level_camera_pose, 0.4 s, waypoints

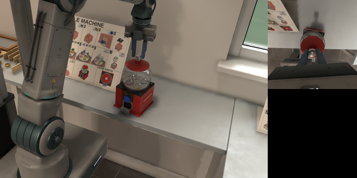R 52 471 944, 0 100 0, 96 0 -28, 27. Base. Camera 718, 4 56 83, 100 -7 0
R513618486500600500596500472027 B500500500

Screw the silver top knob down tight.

R513618486500600500600500505042
